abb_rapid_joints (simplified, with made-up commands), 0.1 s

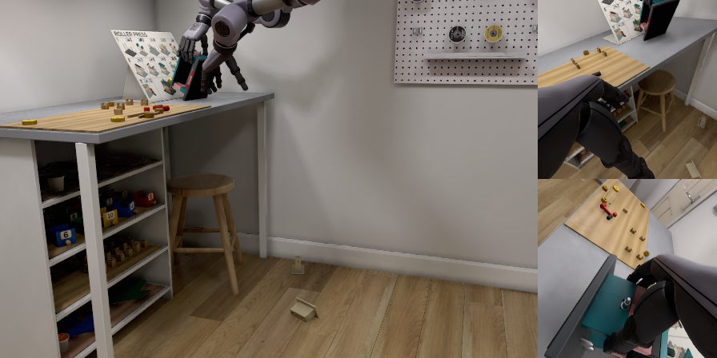R joints 30 1 80 34 -99 -79, 566 -197 959, 11 -9 -99, 9 99 -8, 65, tips 16 0 125, 24 86 125, 5 74 125, -13 76 121, -38 96 106. L joints -55 14 135 38 -46 -8, 159 200 890, -12 -40 -91, -98 21 3, 96, tips 15 12 123, 26 -105 124, 5 -106 125, -16 -106 122, -40 -102 103. Torso joints 655. Base. Camera -693 1508 998, 47 -85 -24, -88 -48 -1
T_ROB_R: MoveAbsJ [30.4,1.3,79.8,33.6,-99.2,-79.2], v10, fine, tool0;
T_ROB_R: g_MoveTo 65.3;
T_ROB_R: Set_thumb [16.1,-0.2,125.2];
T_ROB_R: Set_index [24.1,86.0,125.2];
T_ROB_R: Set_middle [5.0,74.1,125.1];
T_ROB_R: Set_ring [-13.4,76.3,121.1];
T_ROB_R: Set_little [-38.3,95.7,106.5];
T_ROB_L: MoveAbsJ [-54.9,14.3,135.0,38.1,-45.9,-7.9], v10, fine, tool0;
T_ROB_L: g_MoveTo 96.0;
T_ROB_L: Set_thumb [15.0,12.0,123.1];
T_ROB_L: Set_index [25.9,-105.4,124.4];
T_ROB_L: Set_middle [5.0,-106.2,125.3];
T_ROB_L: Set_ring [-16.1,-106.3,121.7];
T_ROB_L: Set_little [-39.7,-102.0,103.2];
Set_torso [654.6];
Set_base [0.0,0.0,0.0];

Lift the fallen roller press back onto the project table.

T_ROB_R: MoveAbsJ [26.0,1.7,86.8,34.7,-97.7,-79.7], v300, fine, tool0;
T_ROB_R: g_MoveTo 50.4;
T_ROB_R: Set_thumb [17.2,42.5,121.8];
T_ROB_R: Set_index [21.9,62.9,122.1];
T_ROB_R: Set_middle [5.0,62.7,121.4];
T_ROB_R: Set_ring [-13.5,71.2,120.4];
T_ROB_R: Set_little [-38.4,94.1,107.3];
T_ROB_L: MoveAbsJ [-54.6,14.1,134.9,38.0,-46.1,-8.0], v20, fine, tool0;
Set_base [0.1,0.0,0.0];
